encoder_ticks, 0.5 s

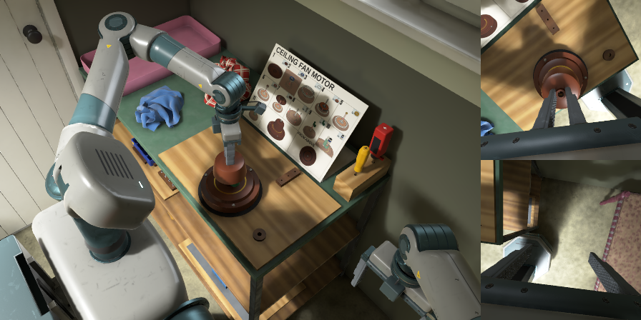R joints -30 125 36 127 -65 73 -127, 448 -336 245, 0 0 -100, 0 -100 0, 128. L joints 111 50 -106 127 -79 83 -134, 476 234 177, -1 0 -100, -47 -88 0, 21. Torso joints 661. Base. Camera 28 -390 1075, 40 51 -76, 79 -62 0
1710,3474,2453,3495,1309,2874,603,128,3312,2616,842,3491,1154,2987,525,21,661,0,0,2048

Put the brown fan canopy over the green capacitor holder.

1712,3474,2453,3495,1310,2876,602,128,3276,2616,822,3500,1104,2958,536,11,660,0,0,2048
